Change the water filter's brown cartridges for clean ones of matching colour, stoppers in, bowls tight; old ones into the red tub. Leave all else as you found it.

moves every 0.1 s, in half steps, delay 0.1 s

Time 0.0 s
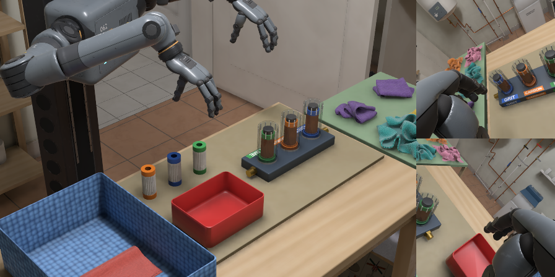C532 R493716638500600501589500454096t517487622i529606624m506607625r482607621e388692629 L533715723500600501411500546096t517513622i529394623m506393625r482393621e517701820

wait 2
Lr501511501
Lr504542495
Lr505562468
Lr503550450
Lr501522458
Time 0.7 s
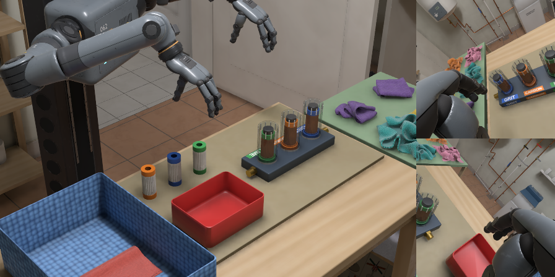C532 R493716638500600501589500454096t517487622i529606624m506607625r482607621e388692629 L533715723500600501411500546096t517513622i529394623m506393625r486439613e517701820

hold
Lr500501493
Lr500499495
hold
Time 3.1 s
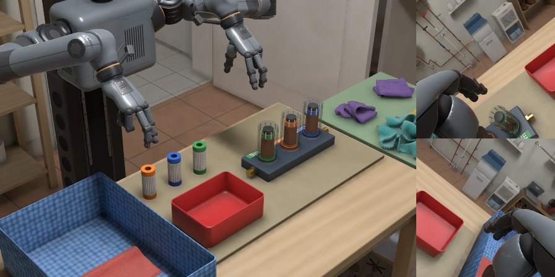C532 R455717603500600501566500425096t517487622i529606624m506607625r487540567e353692634 L523715668500600501434499575096t517513622i529394623m506393625r487459567e543702764

R505498507
hold
R501498502
hold
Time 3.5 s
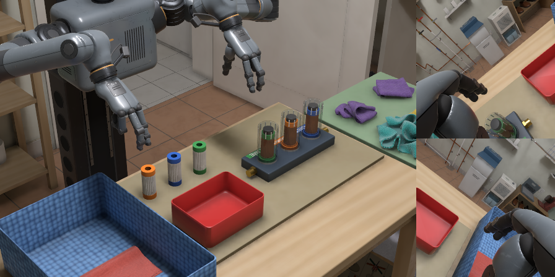C532 R453716603500600500565500424096t517487622i529606624m506607625r487540567e352692634 L523715666500600501435500576096t517513622i529394623m506393625r487459567e544701761

hold
hold
hold
R509510514t500502501i500498501m500498500 L508508499500516500500t500498501i500502501m500502500
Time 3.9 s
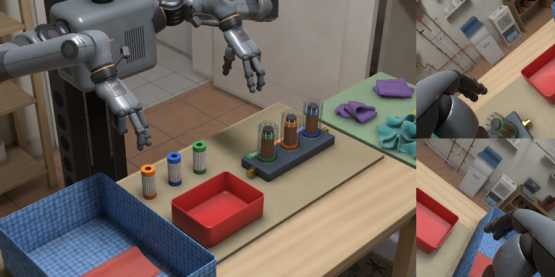C532 R453717602500600501565500424096t517487622i529606623m506607625r487540567e352692634 L523715666500600501435500576096t517513622i529394623m506393625r487459567e544701762

R521522526t500507502i499493501m500492500 L516518496500536500500t500493502i499507501m500508500
R535534542t500511502i499489501m500488500 L518522495500560500500i499508501m500501500
R544542554t500510501i499488500m500488500 L520522497500584500500t500486503i499507501m500508500r500500499
R538538548498500501500t500512500i499490500m500489500 L520522497500598500500t500497500i500501500m500502500r500501500
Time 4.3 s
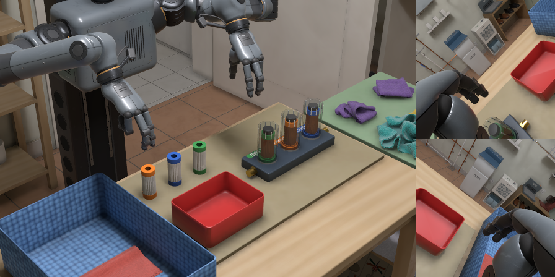C532 R457721608500600501565500424089t517494624i528598625m506599625r487540567e355694632 L525718665500600501457499590092t517508623i528401625m506398625r487459567e544704767

R525524531t500510501i500496501m500495500r500500499 L519522495498602501500t500497499i500503500m500505500
R512512515t500499500i500498500m500499500 L519520493498602501500t500496500i500503500m500504500
Rt500501500i500498500m500498500 L519522493500602500500t501475501i499513501m500514500r500500498
Rt500513499i500494500m500492499r500500499 L519522493500604500500t500499500i500499500m500501500r500499500
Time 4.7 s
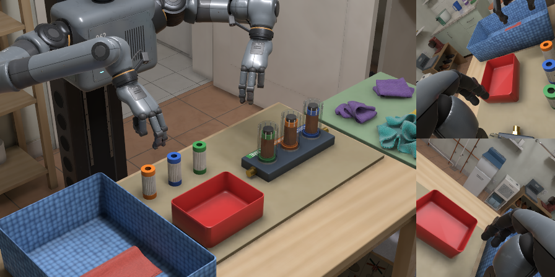C532 R464727615500600500565500424069t517505624i527589625m506590625r487540566e360697630 L530723665500600500531499595080t517501624i528405625m506403625r487460567e544709769

Rt500498499i500499500m500498500r500500501 L519522493500604500500t500508499i500497500m500498500
Rt500500499i500499500m500499500r500500501 L517522494499602498500i501494499r500500501
Rt500495500i500502500m500503501 L517522494499602498500e480480409
Rt500499500m500502500 L518524495502604499500e478446414
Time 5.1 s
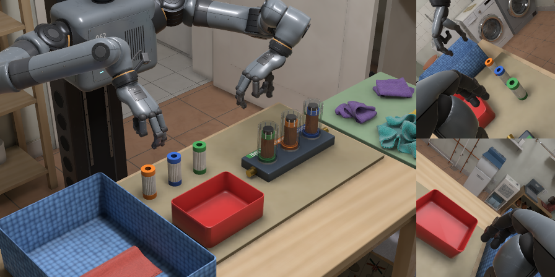C532 R464727615500600500565500424062t517508624i527586625m506586624r487540566e360697630 L533727663500600500584500554076t517498624i528406625m506406625r487459566e542712751

Re500500500 L518522495501602497500e474426420
L515518494499586498500e472422432
L511514496500568500500e468416450
L515514499501560497500e461410453
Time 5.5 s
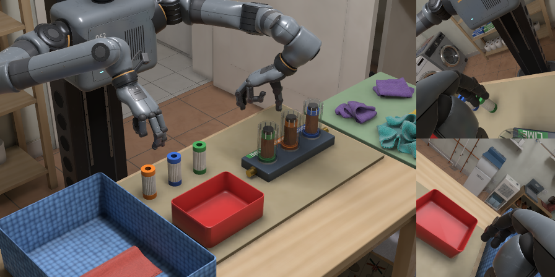C532 R463727615500600500565500424066t517506624i527587625m506588624r487540567e360697630 L537732662499600500598501480080t517502624i528405625m506405625r487460567e536699734

R501498502 L516516498499548498500e459428454
L516518498500534500500e462456461
L512514498499518498500e477478474
L506504500499506498500
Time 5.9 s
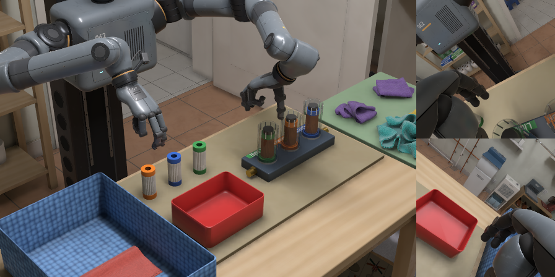C532 R463727615500600500565500424066t517505624i527587625m506588624r487540567e360697630 L540736661499600500581501441080t517502624i528405625m506405625r487460567e528684724

hold
L501500502
hold
L499502498i500502500m500502500
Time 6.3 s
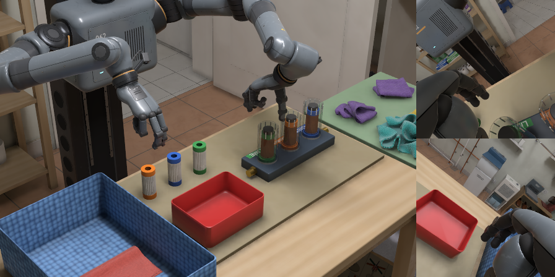C532 R464727615500600500565500424066t517505624i527587625m506588624r487540567e360697630 L541736661500600500579500439080t517502624i528405625m506405625r487460567e527683723

L505516496t500497500i500505500m500505500
L509534496500502500500
R500500500 L507548497t500497500
L506552498t500497500
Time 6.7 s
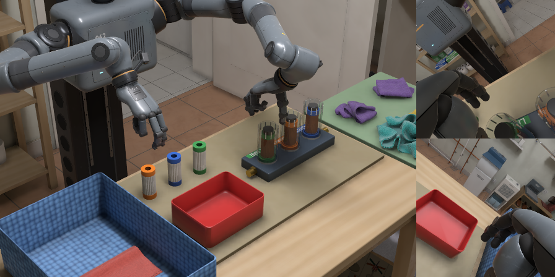C532 R463727615500600500565500424066t517505624i527587625m506588624r487540567e360697630 L542740661500600500579500438074t517500624i528409625m506409625r487460567e527685722

L502546499t500496500i500503500m500503500
L500532500t500501500i500501500m500500499
L499518503t500498500i500502500m500501500
Lt499500499i500499500m500498500
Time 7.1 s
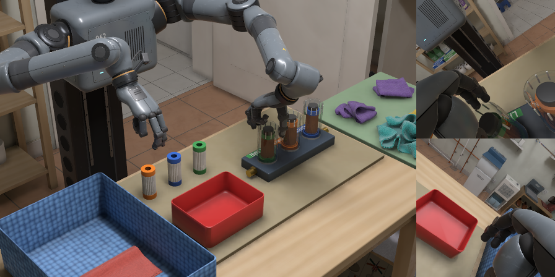C532 R463727615500600500565500424066t517505624i527587625m506588624r487540567e360697630 L543750660500600500579500438069t517496624i527411625m506412624r487460567e527690721

hold
Lt500501500m500499500
Lt500497500i500502500m500502500
Lt500494500i500505500m500505500
Lt500495500m500505500
